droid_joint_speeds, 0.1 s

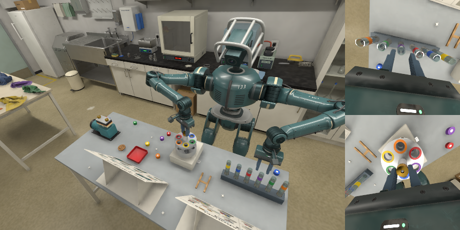R joints 111 46 -106 119 -78 83 -85, 386 -168 233, 1 -1 -100, -42 -91 1, 29. L joints 116 62 -123 122 -94 71 -122, 413 265 183, 17 0 -98, -1 -100 0, 36. Torso joints 383. Base. Camera 1017 163 943, -66 -42 -63, -49 87 -8

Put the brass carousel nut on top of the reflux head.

[0.04, 0.03, -0.04, 0.06, -0.04, -0.07, 1.99, 1.00, 0.00, 0.01, 0.00, 0.00, 0.00, 0.00, 0.00, 0.68, 0.001, 0.000, 0.000, 0.00]
